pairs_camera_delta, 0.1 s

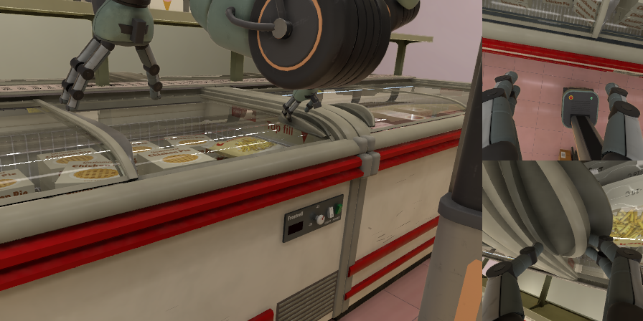R 205 -172 1365, -9 53 84, -88 35 -32, 63, tips 0 -38 145, 12 41 147, -12 43 147. L -201 -105 613, -28 82 50, 70 -19 69, 126, tips 0 75 145, 12 -74 147, -12 -74 147. Camera 1131, 4 -96 -29

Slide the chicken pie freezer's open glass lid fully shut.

R: position x=-1 y=+0 z=-2 rotation rx=+0.7 ry=+1.4 rz=-1.0 grip=-15 thumb thumb_x=+0 thumb_y=+0 thumb_z=+0 index index_x=+0 index_y=-8 index_z=+2 middle middle_x=+0 middle_y=-24 middle_z=-3 | L: position x=+1 y=-1 z=+5 rotation rx=-0.3 ry=+0.0 rz=+0.1
